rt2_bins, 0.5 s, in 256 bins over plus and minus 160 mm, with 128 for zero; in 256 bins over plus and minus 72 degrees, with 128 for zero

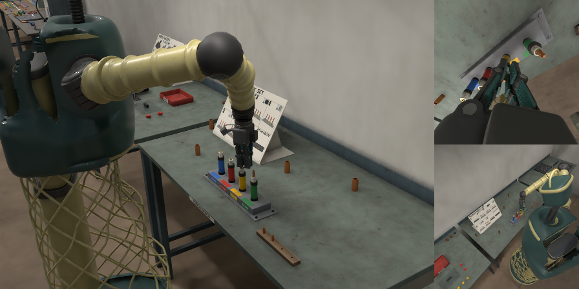R 572 -187 157, 0 0 -100, -57 -82 0, 8. Base. Camera 253 -1682 957, 13 89 -43, 98 -17 -5

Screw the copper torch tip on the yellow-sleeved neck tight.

0 123 125 128 128 128 65 255 128 128 128
